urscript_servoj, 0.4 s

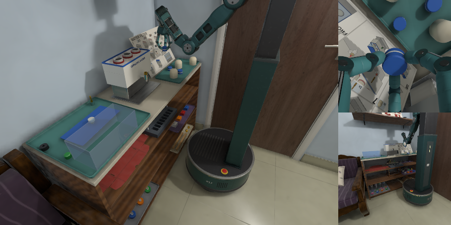R joints 5 34 102 -43 -110 -137, 534 -115 967, 3 -6 -100, -30 95 -6, 32, tips 0 -24 152, 21 12 152, -21 12 151. Torso joints 655. Base. Camera -75 1032 1362, 36 -71 -61, -90 -44 -2
servoj([0.0799, 0.6004, 1.7807, -0.7444, -1.9173, -2.3883])
rq_move(200)
set_thumb([0.000, -0.024, 0.152])
set_index([0.021, 0.012, 0.152])
set_middle([-0.021, 0.012, 0.151])
set_torso([0.655])
set_base([0.000, 0.000, 0.0000])

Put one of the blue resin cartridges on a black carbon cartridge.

servoj([-0.0815, 0.6839, 1.7978, -0.6791, -1.9228, -2.5470])
rq_move(225)
set_thumb([0.000, -0.013, 0.148])
set_index([0.006, 0.004, 0.144])
set_middle([-0.006, 0.003, 0.144])
set_base([0.000, 0.000, -0.0001])
